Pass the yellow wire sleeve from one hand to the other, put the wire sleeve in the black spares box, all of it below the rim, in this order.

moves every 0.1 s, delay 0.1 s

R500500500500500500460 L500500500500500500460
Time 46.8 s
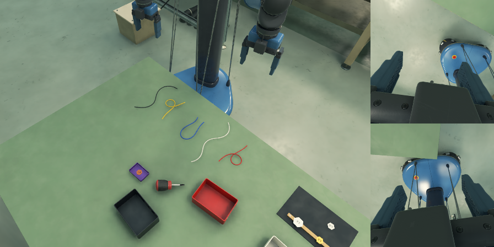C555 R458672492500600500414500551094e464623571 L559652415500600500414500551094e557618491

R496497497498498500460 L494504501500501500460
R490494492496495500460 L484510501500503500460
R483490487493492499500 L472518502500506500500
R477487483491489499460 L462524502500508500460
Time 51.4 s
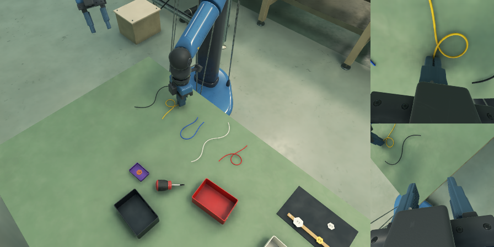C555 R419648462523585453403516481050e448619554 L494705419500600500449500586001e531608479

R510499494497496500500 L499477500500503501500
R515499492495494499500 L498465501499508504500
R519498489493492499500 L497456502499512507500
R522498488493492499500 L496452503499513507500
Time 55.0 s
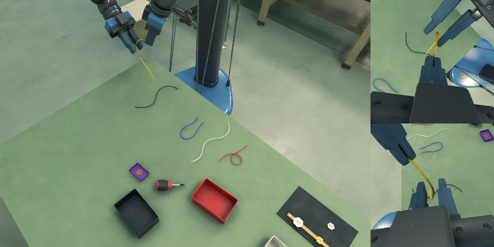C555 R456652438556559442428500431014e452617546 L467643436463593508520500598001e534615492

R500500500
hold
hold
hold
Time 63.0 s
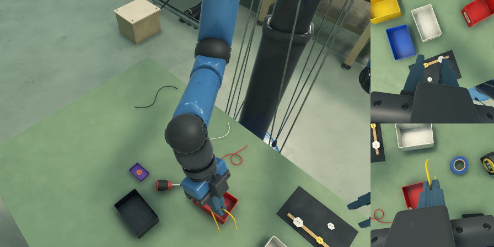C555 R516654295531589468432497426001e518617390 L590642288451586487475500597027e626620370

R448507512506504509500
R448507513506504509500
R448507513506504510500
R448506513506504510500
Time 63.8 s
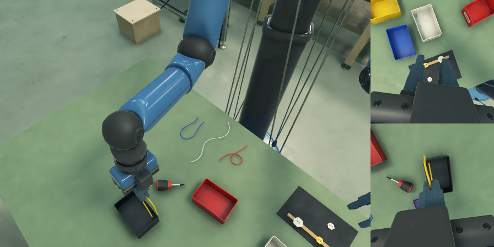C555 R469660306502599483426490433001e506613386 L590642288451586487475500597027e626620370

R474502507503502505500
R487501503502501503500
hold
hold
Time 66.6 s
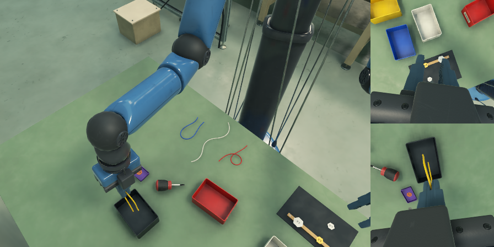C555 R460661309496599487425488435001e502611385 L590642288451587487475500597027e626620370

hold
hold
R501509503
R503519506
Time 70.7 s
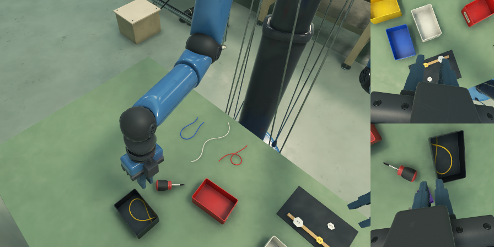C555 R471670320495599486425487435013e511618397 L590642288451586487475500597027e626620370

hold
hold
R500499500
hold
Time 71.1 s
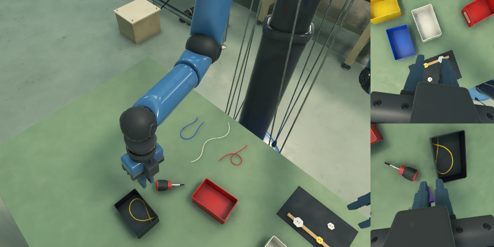C555 R471670319496599487425488435013e512619398 L590642288452587487475500597027e626620370

hold
hold
hold
hold
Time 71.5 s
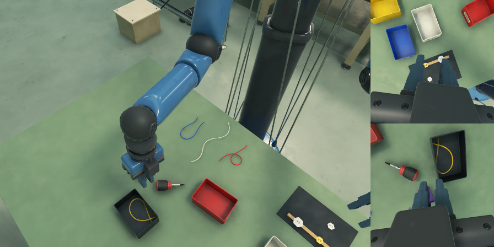C555 R472670320496599487425488435013e512618397 L590642288451586487475500597027e626620370

hold
hold
hold
hold
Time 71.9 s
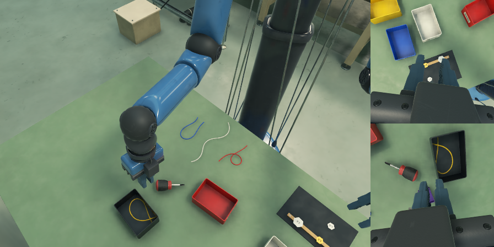C555 R471670319496599487425488435013e512618397 L590642288451587487475500597027e626620370

hold
hold
hold
hold
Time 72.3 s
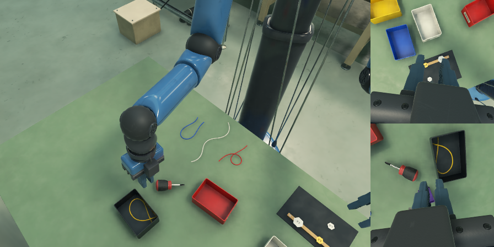C555 R471670319496599487425488435013e512618397 L590642288451587487475500597027e626620370

done
